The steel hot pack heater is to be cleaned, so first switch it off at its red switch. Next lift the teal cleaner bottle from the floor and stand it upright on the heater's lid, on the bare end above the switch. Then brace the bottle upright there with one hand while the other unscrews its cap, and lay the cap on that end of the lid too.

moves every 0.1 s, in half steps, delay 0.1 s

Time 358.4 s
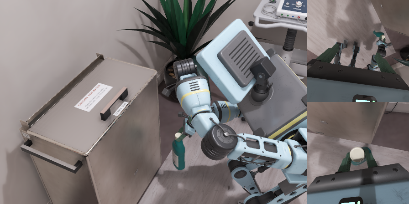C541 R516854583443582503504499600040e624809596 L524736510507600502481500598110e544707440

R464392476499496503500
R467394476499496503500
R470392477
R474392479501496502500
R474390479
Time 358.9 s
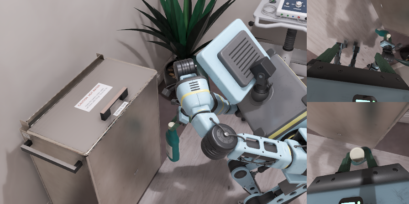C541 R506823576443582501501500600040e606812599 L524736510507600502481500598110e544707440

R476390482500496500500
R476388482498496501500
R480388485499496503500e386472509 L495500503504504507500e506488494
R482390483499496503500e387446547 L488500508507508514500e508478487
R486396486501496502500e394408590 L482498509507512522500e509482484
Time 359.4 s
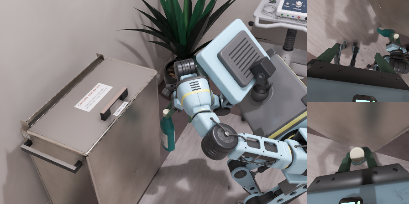C541 R501797572443582499498500600040e577809599 L523736510505600503482498598110e544707439

R488402489e408388603 L479498512510514525500e504492485
R489404491500496500500e419378591 L477500513511514527500
R489396491498496501500e426370569 L476498514513516530500e498512482
R492386491498496501500e434368552 L475498517512518533500e493524483
R493384493e444370538 L473498518512516533500e493526483
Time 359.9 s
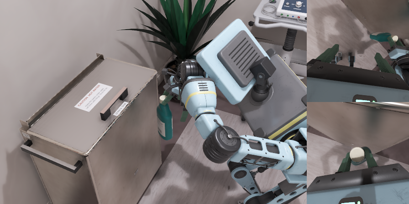C541 R497771569443582498495499600040e552780621 L517736513483598512497487599110e545705435

R496384493501496502500e453376524 L473496518512516533500
R497386495e465384516 L475496517512516533500
R497388495498496501500e476390511 L478496517514516532500
R498386497e483394507 L477496516513516530500
R499384496499498503500e487394499 L477496516511516531500
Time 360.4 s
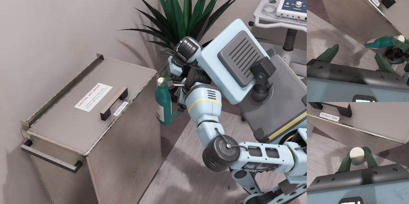C541 R496740568444583496492500600040e541748626 L510735519456585529519477595110e544710430

R499382496502498503500 L478494517512516533500
R499382496502496503500e499394491 L479494519512518533500
R499382496499496503500e508400490 L476494518514518532500
R501380494e510406486 L476494518514518532500
R501380494499496503500e514408481 L478492517512518533500
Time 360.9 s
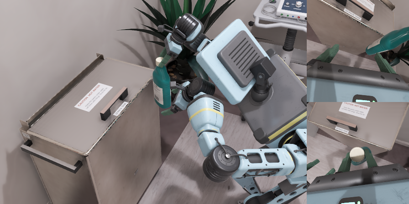C541 R495710567444583494490500599040e539720624 L503733524440565547541476588110e544715424

R493384497e518410476 L480494516512516533500
R478388503501496504500e513420469 L481492518513516534500
R455406508501496504500e504442466 L481492518515516533500
R427440520e493468468 L480494516514518532500
R405474528501498502500e487490473 L480494516512518533500
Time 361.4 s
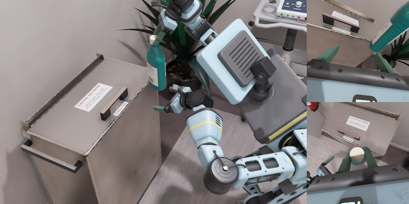C541 R488684568444582492486500599040e542699617 L497732529432538563561482577110e543725419

R396500531501496502500e482502476 L481492518512516533500
R402510530e480508477 L483492518512516533500
R411512526499498503500e483506478 L484492516514518532500
R428508522499498503500e485502478 L485492513513516530500
R450504515e488500482 L491494511510512525500e502560506
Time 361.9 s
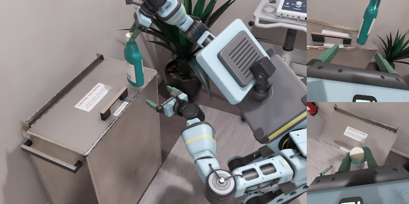C541 R462686576444582491484500599040e537698609 L492730533436510576576494564110e544738417

R471500510e494498487 L494494509507508517500e502554511
R489496502 Le502530506
hold
hold
hold
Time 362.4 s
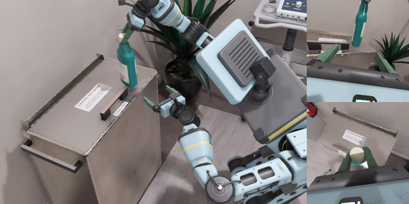C541 R456687578443582491483500599040e535698606 L491729534439501580580500561110e544747418

hold
hold
hold
R503492498
hold
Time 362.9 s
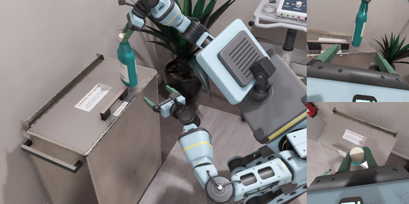C541 R456687578443582491483500599040e535698606 L491729534439501580580500561110e544748418

hold
hold
R504506495501492502500 L491504511501502502490e498516516
R504518488501484502500 L479510526502502503480e496534534
R501528490498488501500 L462518545504500502500e495552561
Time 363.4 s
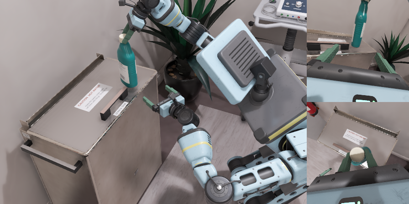C541 R457689577444582489480499598040e535698607 L489730536440500580580500560104e544749419

R501526494498494501500 L449524556504500502484e497556582
R503522498 L441528566505500504500e499548592
R504512499 L441526566506500506500e499530592
R503504501 L450518558e498508579
L459508550
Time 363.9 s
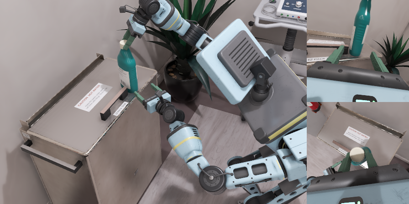C541 R457695576443581486475500597040e535703611 L475736552441495580580500560081e543760440

L464502546
L467500544
L471498536
L479498526
L487498513
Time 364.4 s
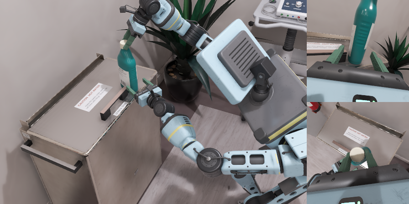C541 R457695576443581486475499597040e535704611 L466737563440495580580500560081e542754455

L496500505
hold
L500498500
R499508498501500497518
R501504497
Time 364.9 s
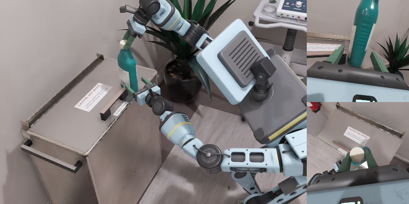C541 R457695576443581486475499597041e535704611 L465736565440495580580500560081e542752458

R502498499500502500500
R503492501499512503500
R502494503498524504500
R499498503499542506500
R499498503499556510500
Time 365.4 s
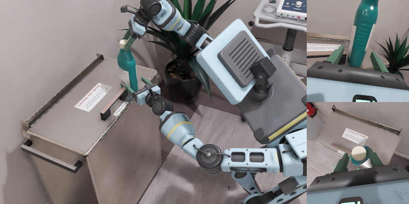C541 R457694576441581493488500599058e535703611 L465736565440495580580500560081e542751458

R501498502501562512500e495482482
R501498502501564509500
R501498504503564508500
R499500503504562509500
R501498502503550508500
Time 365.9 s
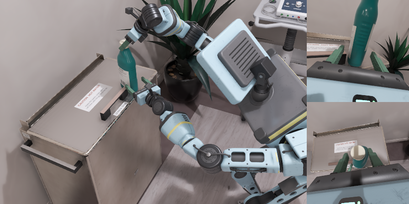C541 R457694577441575530545499589058e533699605 L465736565440495580580500560081e542751458

R503498501503534505500
R501498502502518503500
R500500500
hold
hold
hold
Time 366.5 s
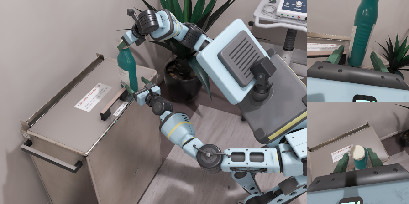C541 R457694577447573544563500577058e531698598 L465736565440495580580500560081e542751458

hold
R498502501
hold
hold
R498500501
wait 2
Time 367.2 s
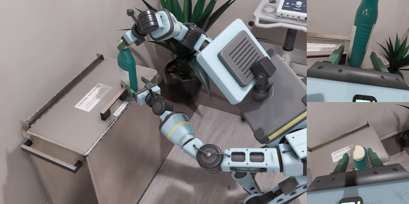C541 R457694578447573543563500578058e530698598 L465736565440495580580500560081e542751458

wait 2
Le498494497
R500500500499500498494
R497500507e504494502 L503500501
R497500509500500500500 L504502502
R497500507
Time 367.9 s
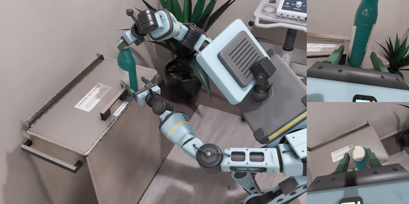C541 R457694578447573543563500578052e531697598 L465736565440495580580500560081e542751458

L501500502
hold
R500500500500500500460
R500500500500500500460 L500500500
R500500500500500500460
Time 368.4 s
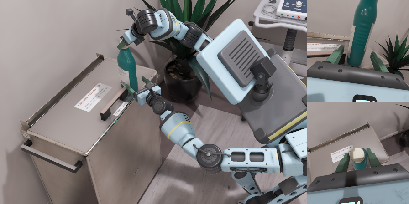C541 R456694579447573543563500578045e531697598 L466736565440495580580500560081e542751458

R500500500500500500490
R501500502500500500490
R501500502500500500490
R500496500
R500488500
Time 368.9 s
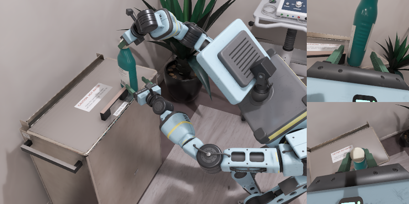C541 R456694579447573543563500578040e531697599 L466737565440495580580500560081e542751458

R503482498
R512480489
R519486478
R523488470e506488494
R525490469e511480495
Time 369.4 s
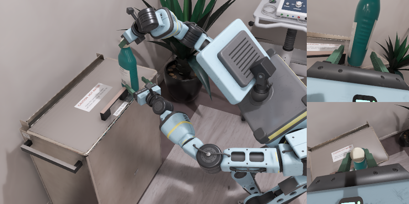C541 R458692577447573543563500578040e531696597 L465737565440495580580500560081e542751458

R524492474e511482498
R517496482e507490500
R509504492e502500503
R503506498e502504506 L500500500500500500490
R502506499e501504504
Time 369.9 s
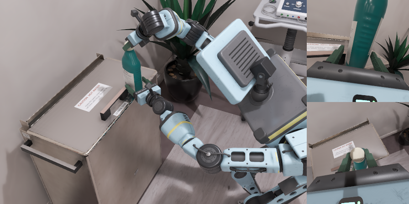C541 R462693571447573543563500578040e533693597 L465737565440495580580500560081e542751458

R502500499e501500502 L503498501501500502470
R502502499e498504501
Re498504501 L499500498
hold
hold
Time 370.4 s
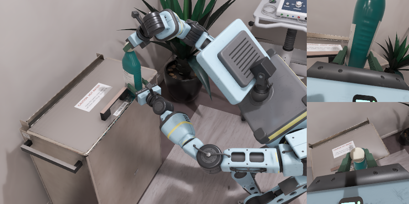C541 R462693571447573543563500578040e532694597 L466736565440494580580501560060e542752458

hold
R500500500502488499500
R502500499502474499500
R502498499502456499500e517514547
R501498497502442499500
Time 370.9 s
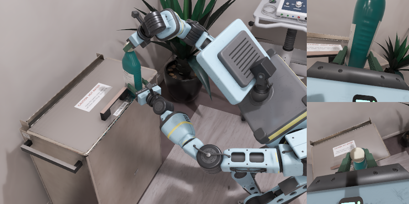C541 R462693571445573540559500581040e533695600 L466736565440494580580501560060e542752458

R501498497502436499500
R502498496502436499500
R503498498502436499500 L499500498502500499500
R503498498502434499500
R503498498501436497500
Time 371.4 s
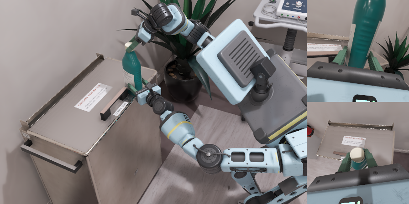C541 R462693570431572503505500600040e537702614 L466736565441495580580501559060e542751458

R503498498502438499500
R503498498503436498500
R504498499503436498500
R504498499502436499500
R504498499502436499500
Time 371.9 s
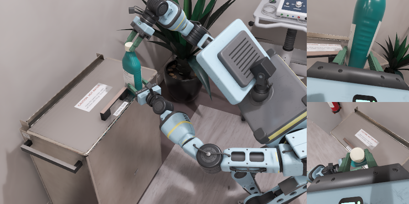C541 R462693569441572465449500586040e538708619 L466736565441495580580501559060e542751458

R504498499502436499500
R504498499502438499500
R504498499502450499500
R504498499502466499500
R504498499502484499500
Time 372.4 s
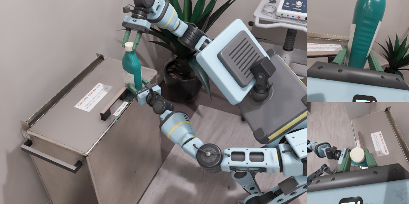C541 R463693569468572439411500546040e533708612 L466736565441495580580501560060e542751458

R504498502502494499500
hold
hold
R500502500502500499518
hold
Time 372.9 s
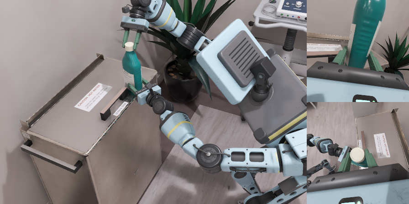C541 R463693568472572437408499539040e532707610 L466736565441495580580501559060e542751458

hold
R502502499
R502502499502504499500
R500500500500514500500
R498496501500528500500e517504525
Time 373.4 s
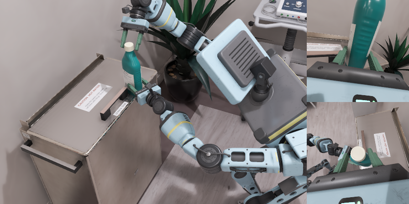C541 R463694568472573438408499540058e532707610 L466736565440495580580500560060e542751458

R498498504500548500500
R498498501500564500500
R497500502498570501500
R497498502498572501500
R498498504500572500500
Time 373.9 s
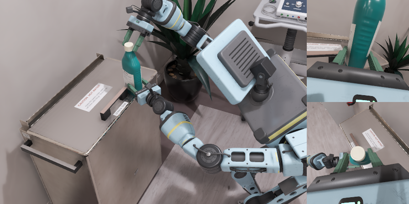C541 R463693569447573457436499577058e537709618 L466736565440495580580500560060e542751458

R499500503500570500500
R499500503498572501500
R499500506498572501500
R499498503500572500500
R499500503500572500500
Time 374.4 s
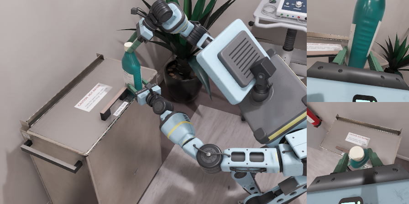C541 R462693570431573498497500600058e537705614 L466736565440495580580500560060e542751458

R499500503500572500500
R502500503500568500500
R503500501500554500500e495466453
R501500502500538500500e508460468
R502498503498520501500
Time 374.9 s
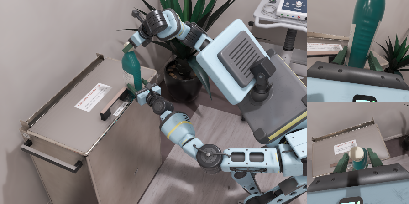C541 R463693571444573539556499583058e532697599 L466736565440495580580500560060e542751458

hold
R500502500500500500500 L500500500
hold
R499500498500498500492
R494500499500496500500
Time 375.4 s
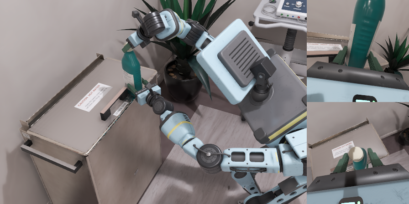C541 R463693571447573544563500577058e533694597 L466736565440495580580500560060e542751458

R493502500500494500460
R496502501500494500460
R499502503500498500460
hold
R498502501502498499500
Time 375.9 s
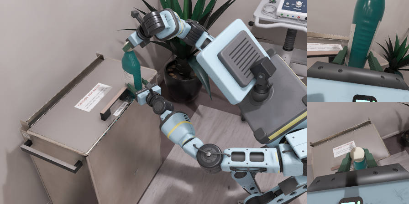C541 R462693571445573541560500580040e533694598 L466736565440495580580500560060e542751458

R498502501502486499500
R500500500502472499500
R500500500500454500500e518514548
R499500498502436499500
R499500498502428499500e515538558
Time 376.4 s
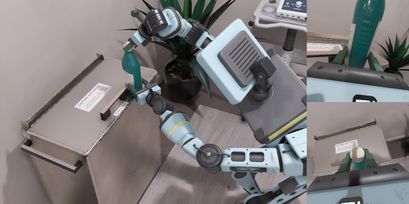C541 R462693571438573530544500590040e535696604 L466736565440495580580500560060e542751458

R501500497502428499500
R501500497502428499500
R502500496502428499500e502540528
R502500496503428498500
R502502496503428498500
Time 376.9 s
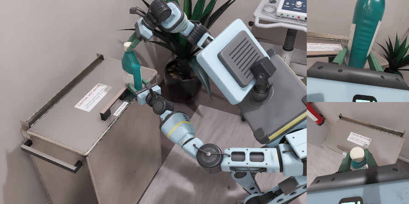C541 R461693570433572485479501598040e537706617 L466736565440495580580500560060e542751458

R503502498503430498500
R502502499504430499500
R502502499504428499500
R503502498503432501500
R503502498503444501500
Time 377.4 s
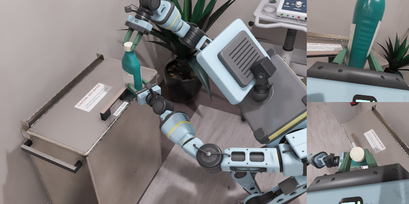C541 R462693569453572450428501569040e535710615 L466736565440495580580500560060e542751458

R502502499504462499518e490476468
R500502500503480501500
hold
hold
R500500500503504501500
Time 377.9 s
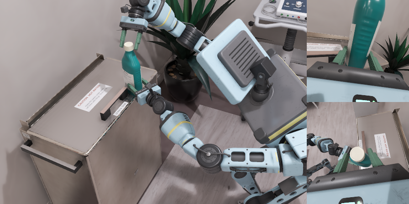C541 R462693569474572436407500537058e532707608 L466736565440495580580500560060e542751458

R500498500502516499500
R498498501500530500500
R497500502500552500500
R497500502500568500500
R498500501501576502500e524502532
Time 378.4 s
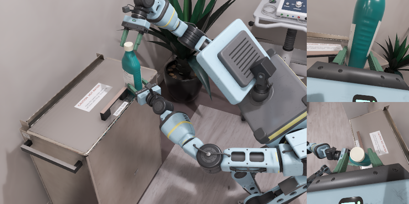C541 R462693569461573444418500557058e534709613 L466736565440495580580500560060e542751458

R499498503500576500500
R498500504498576501500
R498500504498576501500
R499500503500578500500e495470475
R499498503500576500500
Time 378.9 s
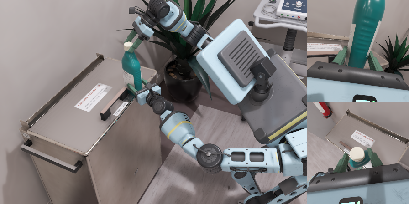C541 R462693570434573483475499597058e537707616 L466737565440495580580500560060e542751458

R499498503498576501500
R501500504498574501500
R502500503500560500500
R501500502500542500500e493476464
R500500500500522500500
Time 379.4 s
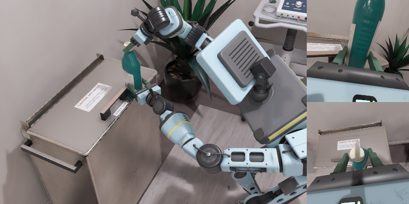C541 R462693571437573528540500592058e533699604 L466737565440495580580500560060e542751458

hold
hold
hold
R498500501499500498492
R498500501498500497460
